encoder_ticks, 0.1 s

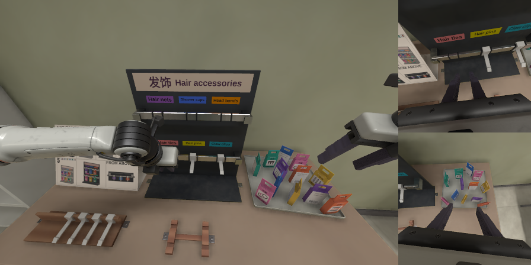R joints 113 78 -86 122 -93 96 -125, 434 -372 321, 40 -9 -91, -23 -97 0, 73. L joints 96 41 -94 122 -116 83 83, 492 135 209, 50 -1 -86, -2 -100 1, 29. Torso joints 355. Base. Head 2 33. Camera 159 4 584, 84 3 -55, 4 -100 0
3328,2938,1068,3434,995,3145,630,73,3138,2518,981,3440,727,2989,2987,29,355,0,0,2048,2073,2424

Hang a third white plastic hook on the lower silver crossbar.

3329,2937,1069,3434,995,3146,631,73,3135,2667,974,3526,720,2965,2931,29,354,0,0,2048,2073,2424
